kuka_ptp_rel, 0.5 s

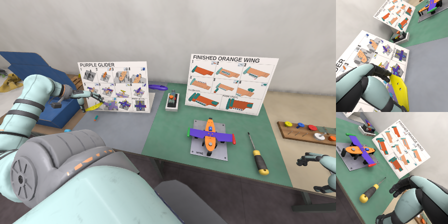R joints 39 61 -28 130 87 -88 49, 422 -172 972, 0 0 -100, 77 64 0, 52, tips 13 7 104, 18 71 105, 3 72 105. L joints -44 49 64 96 124 -93 -20, 144 649 954, 0 0 -100, -99 11 0, 81, tips 13 8 104, 18 -90 104, 4 -81 105. Torso joints 260. Base. Head 42 45. Camera 106 54 1383, 44 47 -76, 67 -74 -7

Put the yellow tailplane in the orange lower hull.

R: PTP_REL {A1 -0.03, A2 0.05, A3 0.03, A4 0.10, A5 -0.01, A6 0.00, A7 0.06}
L: PTP_REL {A1 -0.03, A2 -0.05, A3 0.05, A4 0.01, A5 0.04, A6 -0.02, A7 -0.04}
L: GRIP(65.8)
SET_base({forward 16.1, left -20.0, turn_left 0.28})
